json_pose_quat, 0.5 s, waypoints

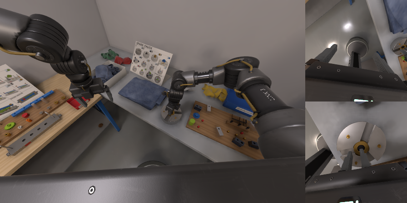R 495 -156 82, 0 0 -100, 79 -61 0, 23. L 430 240 321, 0 0 -100, 22 -98 0, 110. Base. Camera 124 -4 714, 60 -3 -80, -6 -100 0
{"right": {"position": [0.495, -0.156, 0.082], "rotation": [0.000, 0.898, 0.439, -0.001], "gripper": 0.023}, "left": {"position": [0.430, 0.240, 0.321], "rotation": [0.002, 0.994, 0.110, 0.000], "gripper": 0.110}, "base": [0.000, 0.000, 0.000]}

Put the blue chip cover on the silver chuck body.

{"right": {"position": [0.493, -0.196, 0.102], "rotation": [0.001, 0.896, 0.444, 0.002], "gripper": 0.032}, "left": {"position": [0.431, 0.240, 0.321], "rotation": [0.001, 0.994, 0.109, -0.001]}, "base": [0.000, 0.000, 0.001]}
